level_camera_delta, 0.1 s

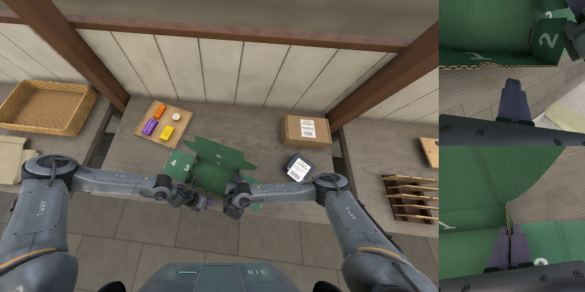R 98 783 126, 20 68 71, 96 1 -28, 7. L -39 771 1, 57 81 -12, 76 -58 -31, 0. Base. Head 0 69. Camera 841, 0 93 36, 100 0 0

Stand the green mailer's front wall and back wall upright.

R500503498503500499493 L444498519504499512500 B500500500
